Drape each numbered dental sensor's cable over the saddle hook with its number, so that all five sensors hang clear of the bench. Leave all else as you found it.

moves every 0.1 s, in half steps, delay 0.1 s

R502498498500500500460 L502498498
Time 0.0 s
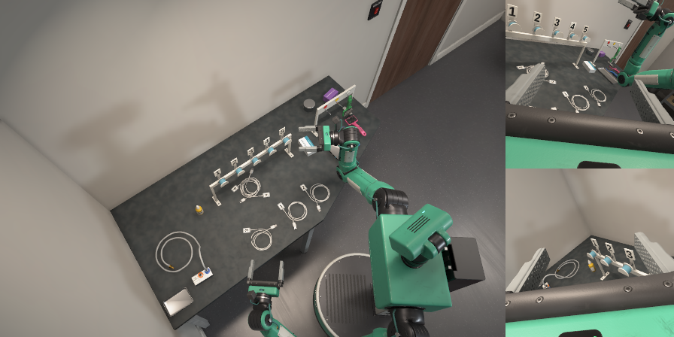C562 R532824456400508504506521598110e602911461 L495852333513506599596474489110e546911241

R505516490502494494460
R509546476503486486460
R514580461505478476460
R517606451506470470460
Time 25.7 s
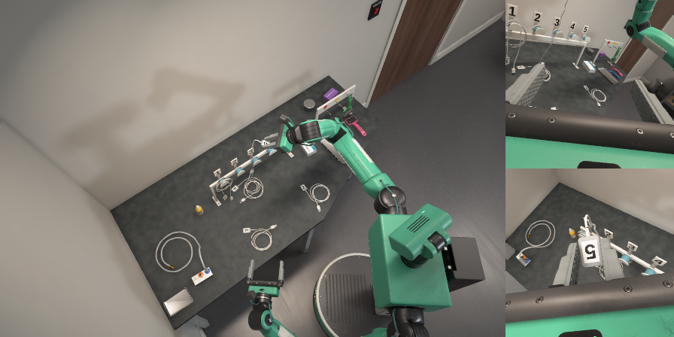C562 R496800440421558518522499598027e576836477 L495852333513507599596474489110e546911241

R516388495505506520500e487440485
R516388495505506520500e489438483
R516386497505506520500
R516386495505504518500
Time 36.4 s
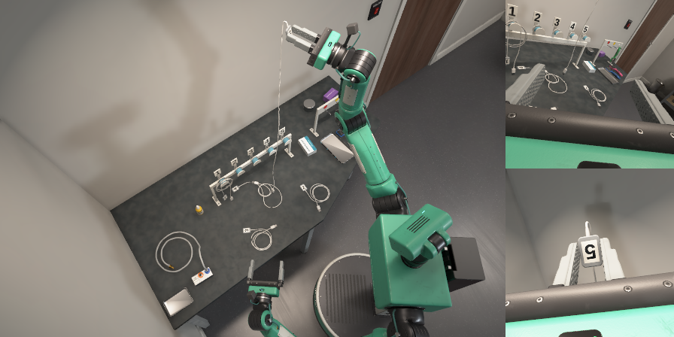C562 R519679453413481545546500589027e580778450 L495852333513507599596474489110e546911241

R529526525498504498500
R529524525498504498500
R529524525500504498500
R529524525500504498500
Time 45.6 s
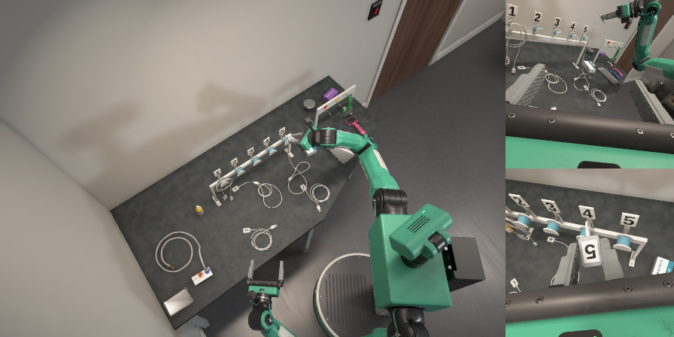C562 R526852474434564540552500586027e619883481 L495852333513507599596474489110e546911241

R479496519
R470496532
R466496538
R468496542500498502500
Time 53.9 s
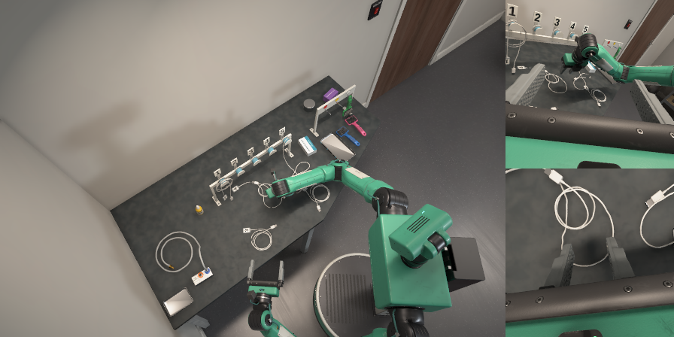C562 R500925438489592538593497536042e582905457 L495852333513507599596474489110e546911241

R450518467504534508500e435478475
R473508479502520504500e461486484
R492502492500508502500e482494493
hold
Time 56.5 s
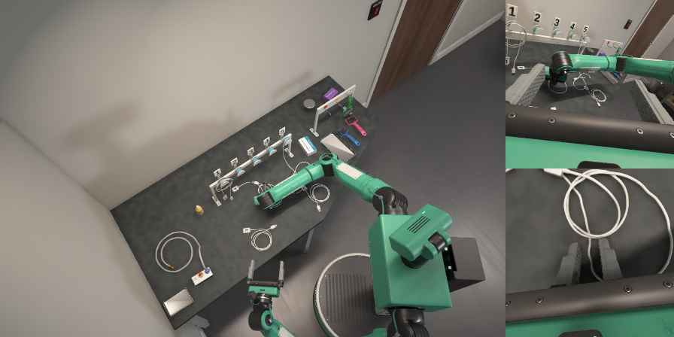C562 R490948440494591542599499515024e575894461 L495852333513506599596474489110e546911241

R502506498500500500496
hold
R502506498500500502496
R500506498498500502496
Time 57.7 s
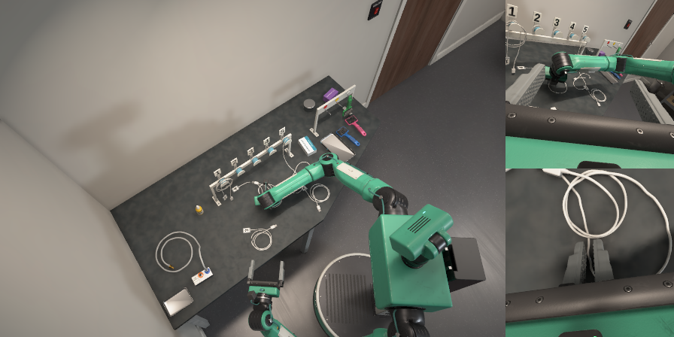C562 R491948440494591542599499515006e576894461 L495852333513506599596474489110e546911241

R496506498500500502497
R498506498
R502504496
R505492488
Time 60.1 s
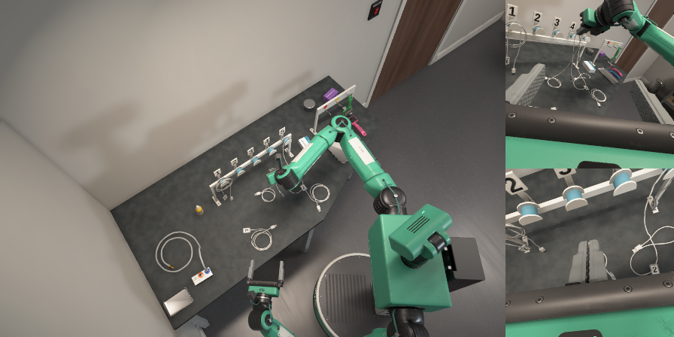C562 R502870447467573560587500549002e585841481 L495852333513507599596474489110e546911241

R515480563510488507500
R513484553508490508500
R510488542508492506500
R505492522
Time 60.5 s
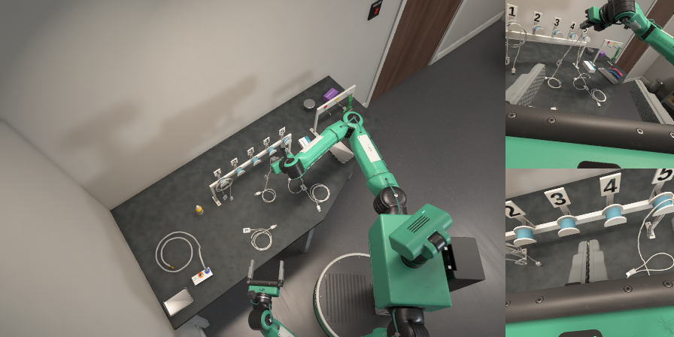C562 R505867459459567562583500555002e597841485 L495852333513507599596474489110e546911241

R502496506
R502498498500500500500
hold
hold
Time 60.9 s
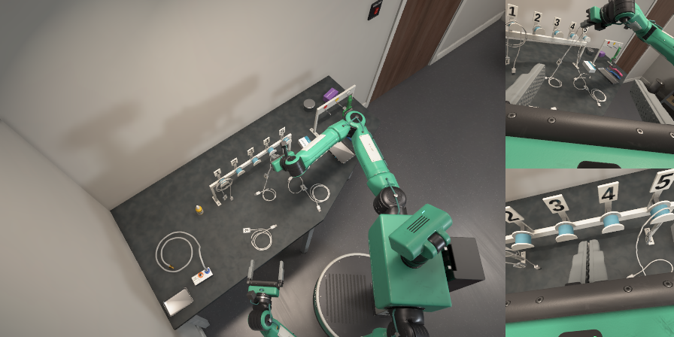C562 R505867460459567562583500556002e598842486 L495852333513507599596474489110e546911241

hold
hold
R504498496
hold
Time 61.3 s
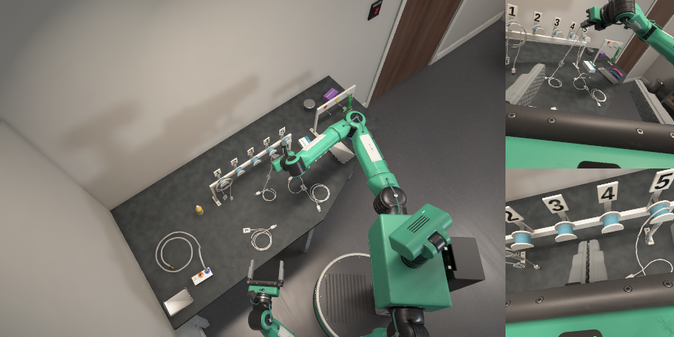C562 R505867460459567562583500556002e598842486 L495852333513507599596474489110e546911241

hold
hold
hold
hold
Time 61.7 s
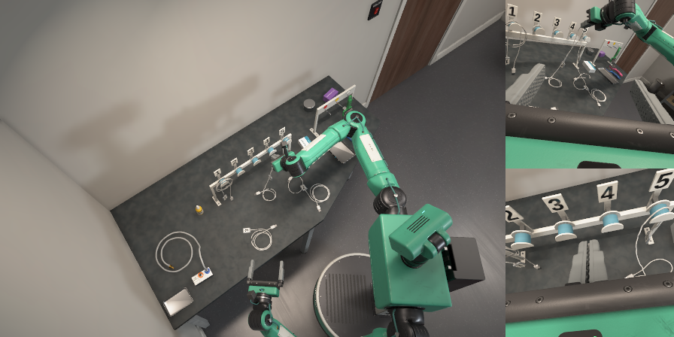C562 R505867460459567562583500556002e598842486 L495852333513507599596474489110e546911241

hold
hold
hold
hold
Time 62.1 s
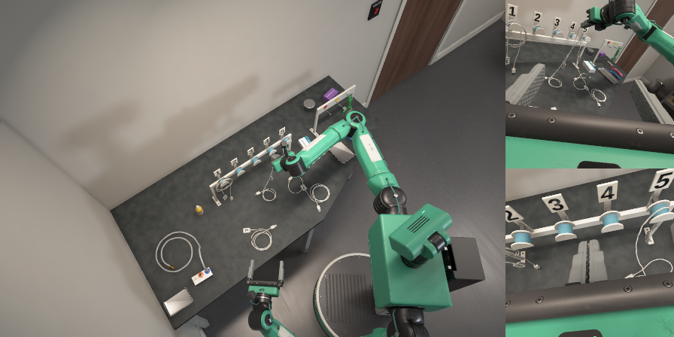C562 R505867460459567562583500556002e598842486 L495852333513507599596474489110e546911241

hold
hold
hold
hold
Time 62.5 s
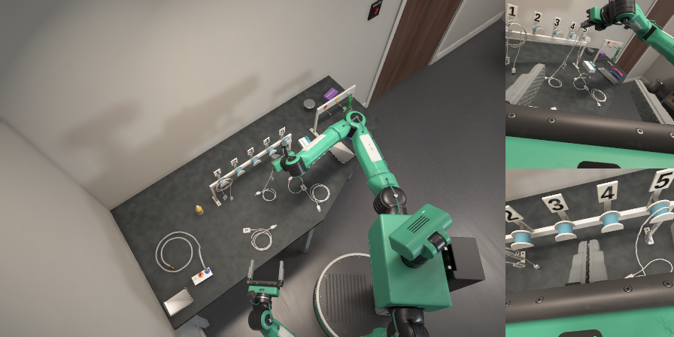C562 R505867460459567562583500556002e598842486 L495852333513507599596474489110e546911241

hold
hold
hold
hold
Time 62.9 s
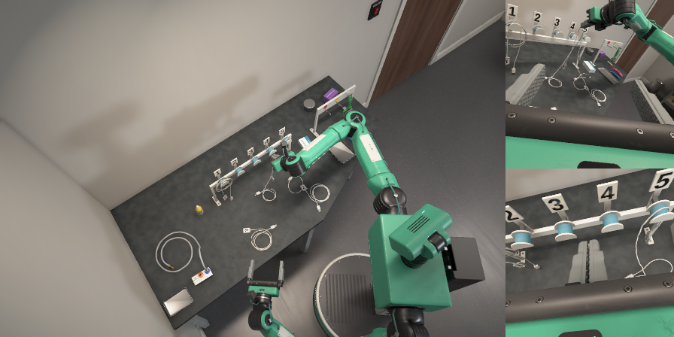C562 R505867460459567562583500556002e598842486 L495852333513507599596474489110e546911241

hold
hold
hold
R496502506
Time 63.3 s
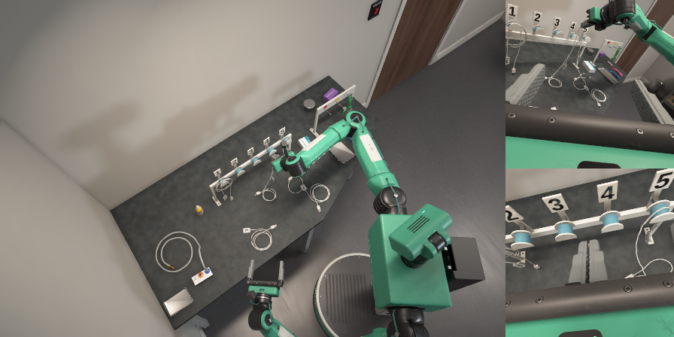C562 R505867460459567562583500556002e598842486 L495852333513507599596474489110e546911241

R489508517
R483516523
R481518527
R481516527
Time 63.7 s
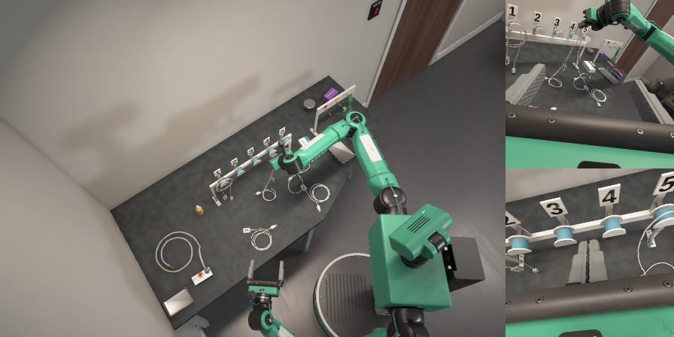C562 R501871465459567562583500556002e599843486 L495852333513507599596474489110e546911241

R483514527
R485514525
R485514527
R487512527
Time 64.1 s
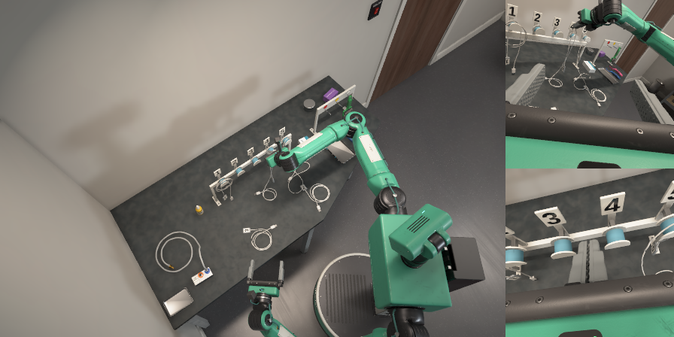C562 R498874470459567562583500556002e599843486 L495852333513507599596474489110e546911241

R491510526
R507506524
R523502523
R533498522
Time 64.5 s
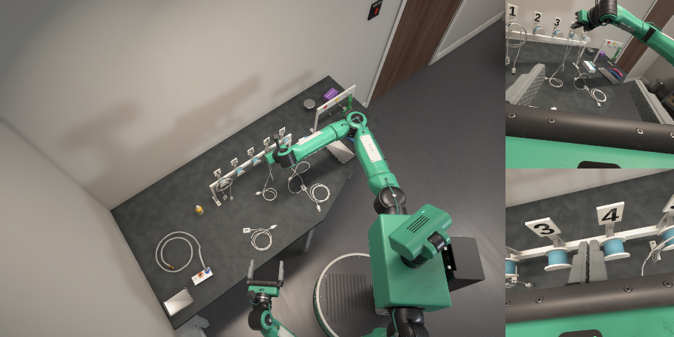C562 R498877477459567562583500556002e603844487 L495852333513507599596474489110e546911241

R535494522
R535490522
R535486522
R537484522
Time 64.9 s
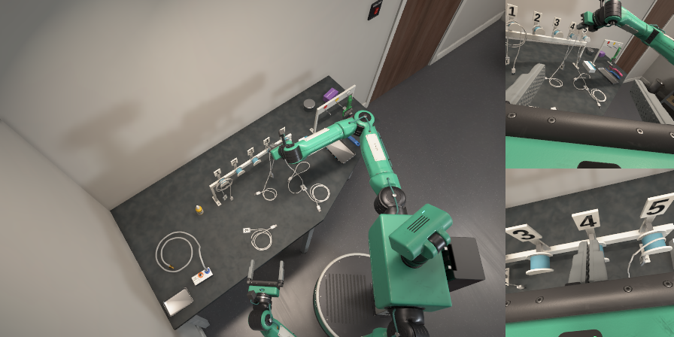C562 R504876481459567562583500556002e610844488 L495852333513507599596474489110e546911241

R537484522
R535496518
R533510516
R529524513
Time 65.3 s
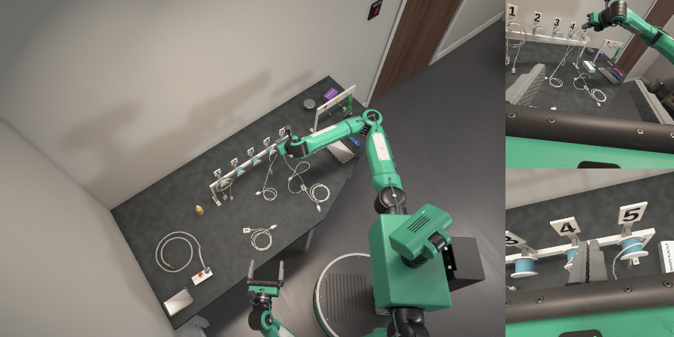C562 R512875486459567562583500556002e620844489 L495852333513507599596474489110e546911241

R525534511
R520540507
R516540503
R508542498
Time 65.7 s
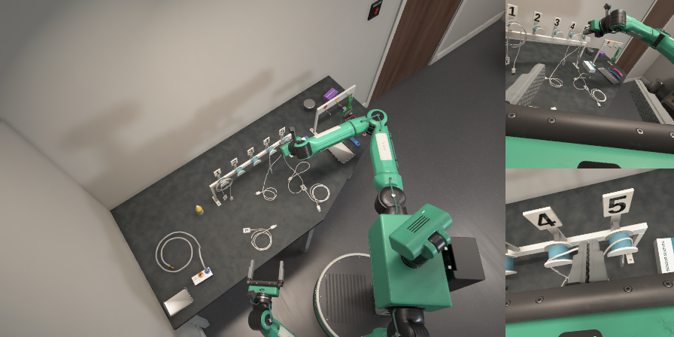C562 R516883488459567562583500556002e625844489 L495852333513507599596474489110e546911241

R500542494
R491542488
R487538485
R483532483
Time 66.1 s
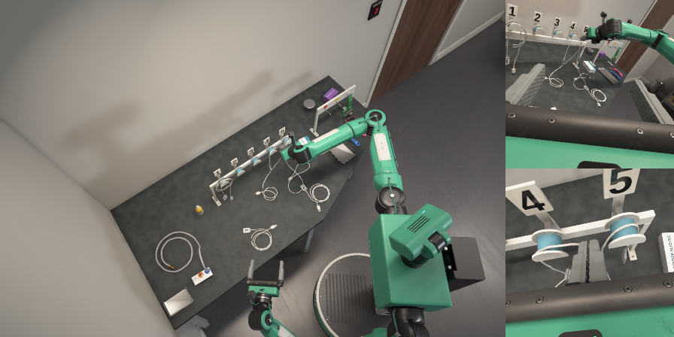C562 R515891487459567562583500556002e624845489 L495852333513507599596474489110e546911241

R485522485
R491510490
hold
hold
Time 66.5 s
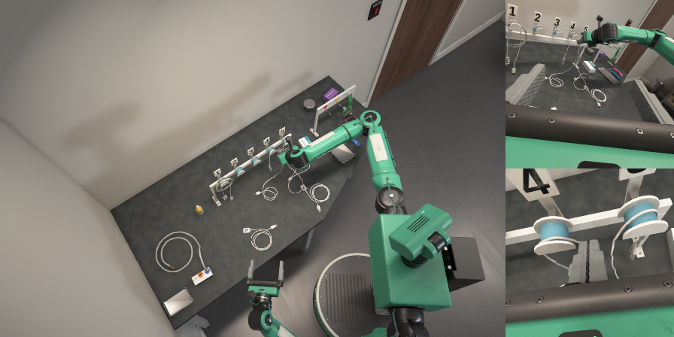C562 R512896485459567562583500555002e619846489 L495852333513507599596474489110e546911241

hold
hold
hold
hold
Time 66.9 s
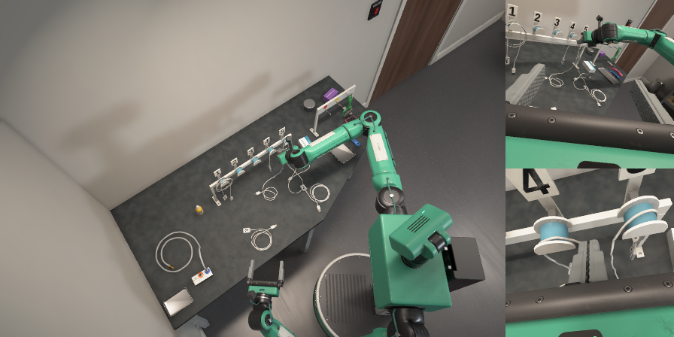C562 R512896485459567562583500556002e619846489 L495852333513507599596474489110e546911241

R502498498500500500512
hold
hold
hold
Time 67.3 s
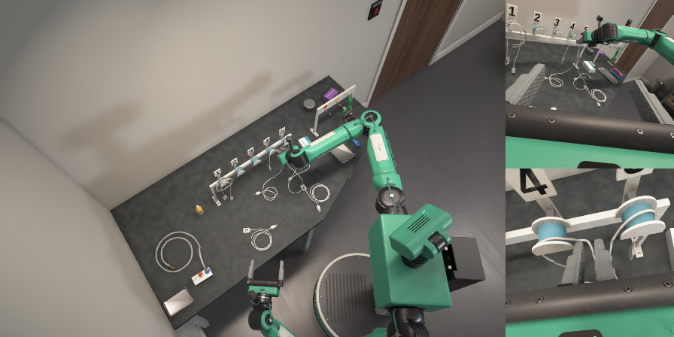C562 R512896485459567562583500555013e619846489 L495852333513507599596474489110e546911241

R498494494
R503488488
R507478480
R513468471
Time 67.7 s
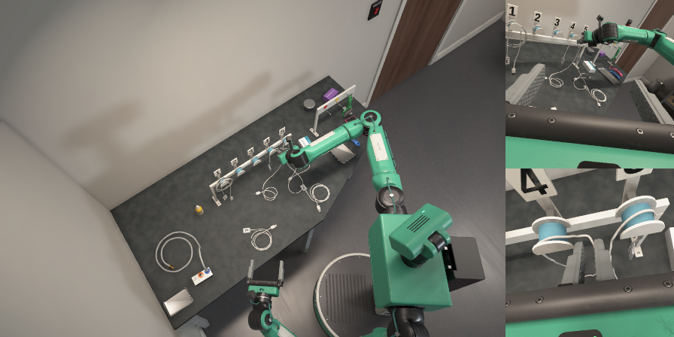C562 R513895484459567562583500555013e619846489 L495852333513507599596474489110e546911241

R516462467
R516464467
R513474479
R508488492
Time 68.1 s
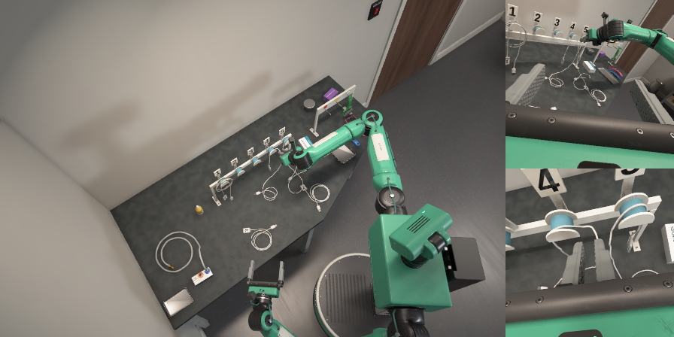C562 R516888479459567562583500556014e620845489 L495852332513506599596474490110e546911241

hold
R502498498 L502498498
hold
hold
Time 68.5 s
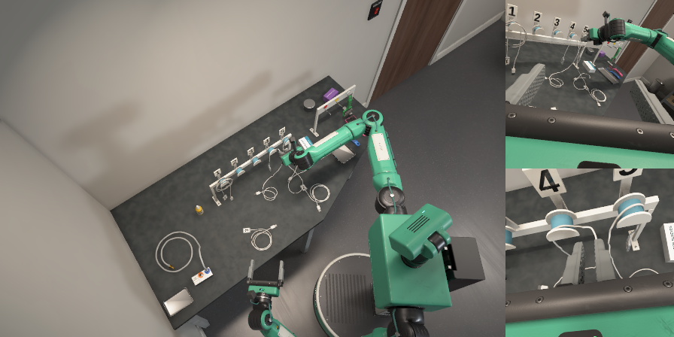C562 R516888479459567562583500556014e621845489 L495852333513507599596474489110e546911241

hold
L502498498
R500496498
hold
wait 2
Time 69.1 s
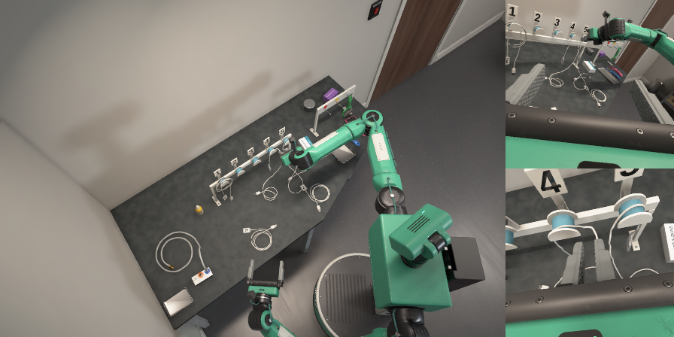C562 R516888479459567562583500556014e620845489 L495852333513507599596474489110e546911241

R502492498e496494500 L502494498
R502480498e496480500 L502482498e500482502
R502464498e496464500 L504464498e500466502
R504448496e496454500 L504450498e496454502
R504442496e496454500 L504442498e492448502
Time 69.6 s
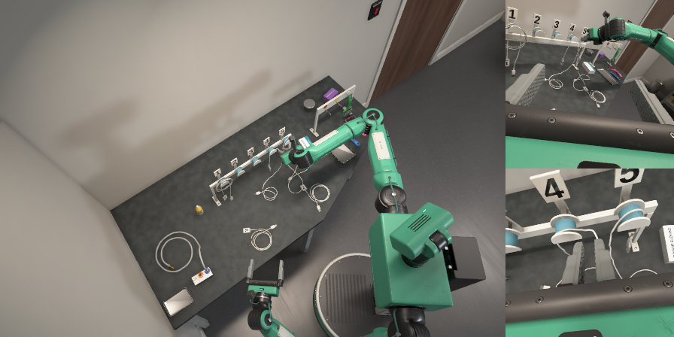C562 R515884479459567562583500556014e620841489 L495849333513507599596474489110e546908241

R502446498e496456500 L502446498e494452502
R502454498e496458500 L502454498e498456502
R502454498e496458500 L502458498e500458502
R502460498e496458500 L502462496e502460500
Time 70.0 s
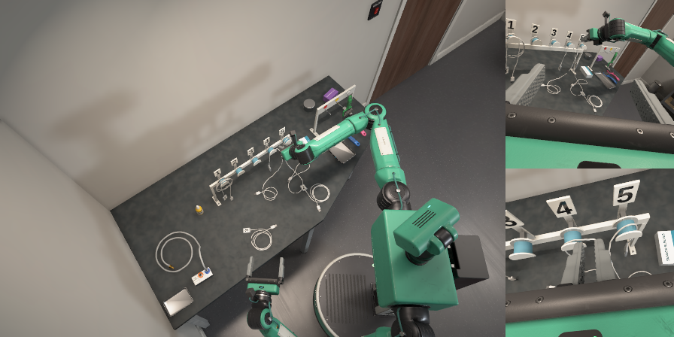C562 R516872479459567562583500556014e620829489 L495837333513507599596474489110e545895241

R502472498e494462500 L504472496e506468502
Le504484502
L502498498
hold
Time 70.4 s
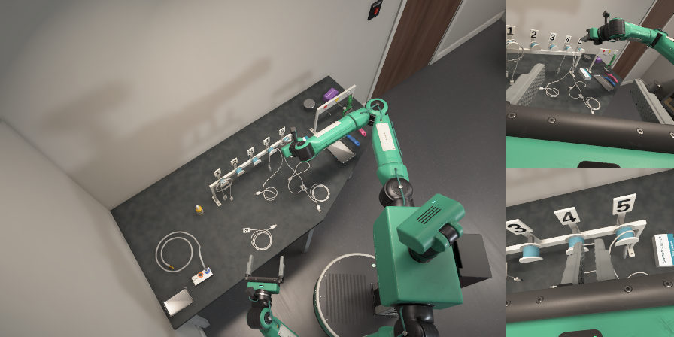C562 R516868478459567562583500556014e620825489 L495832333513507599596474489110e546892241

hold
hold
R521494475496506498510
R540496454492512494500
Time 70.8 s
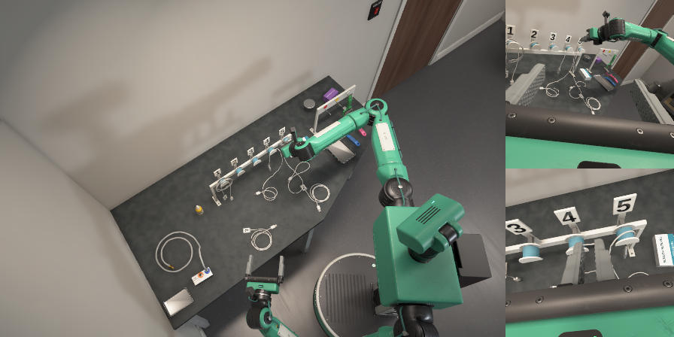C562 R516868478459567562583500555014e620825489 L495832333513507599596474489110e546891241

R559506439488516493500
R573524436484520491500
R583546442481524489500
R588564451479526489500
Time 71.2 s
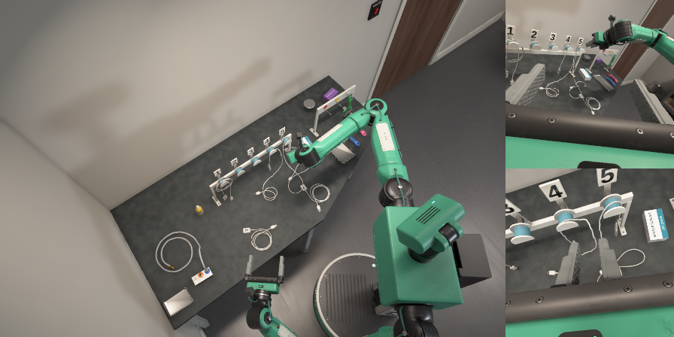C562 R528871466470575559590500545024e620825489 L495832333513507599596474489110e546891241

R590576459480524491500
R592580459480524493500
R592580459478524493500
R590580459478524493500
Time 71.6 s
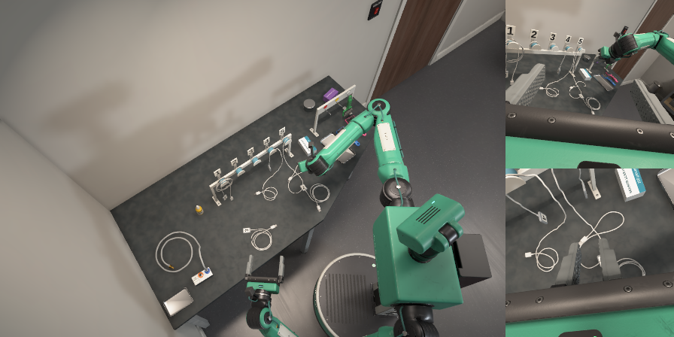C562 R547887458485584552596500528024e626825489 L495832333513507599596474489110e546891241

R586580461478524495500
R580580462478524495500
R576582464478524497500
R568582466478524499500
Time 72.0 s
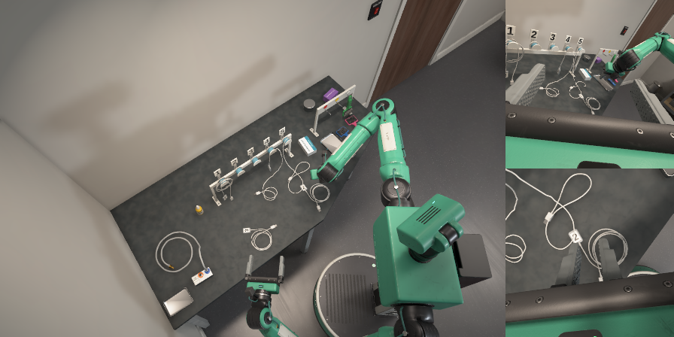C562 R562903451495591541599500513024e631825489 L495832333513507599596474489110e546891241

R564582469478524499500
R559578471480522499500
R549568475484518501500
R539552480486514501500
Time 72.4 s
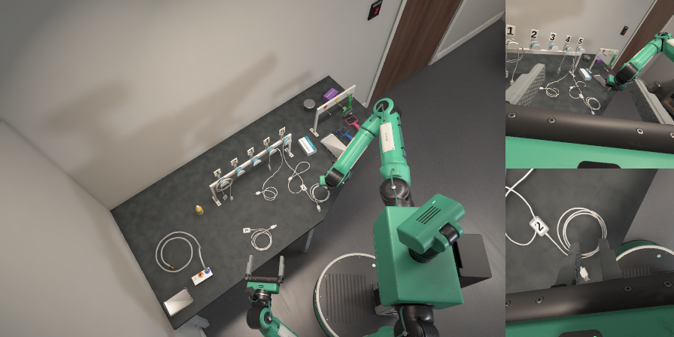C562 R576920445501596527600500496024e633824489 L495832333513507599596474489110e546891241

R523528487492508500500
R510508493496504500500
hold
R500496498500500500500
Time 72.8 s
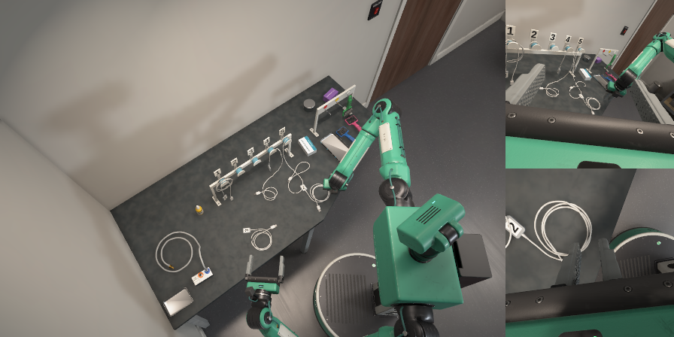C562 R581928442502598521599500489024e633824489 L495832333513507599596474489110e546891241

R500500500
R502516504
R502534508
R503552514500498500500
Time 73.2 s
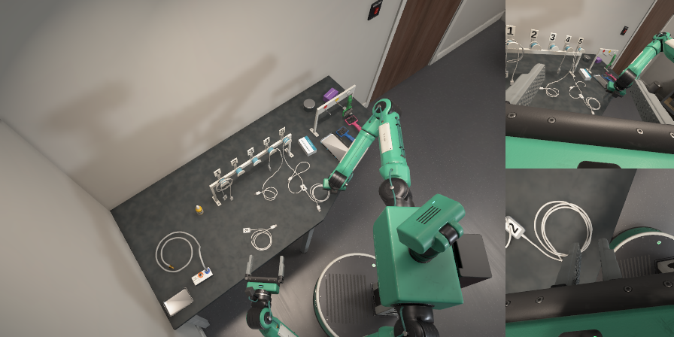C562 R581929443502598521599500489024e632825489 L495832333513507599596474489110e546891241

R505562516
R505560514500498500500
R503552510
R502538506
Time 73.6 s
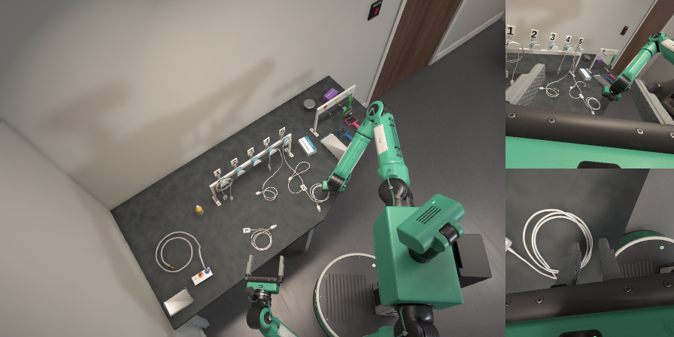C562 R581942446502598521599500490024e626828489 L495832333513507599596474489110e546891241

R502528502
R502518500
R502514500
hold
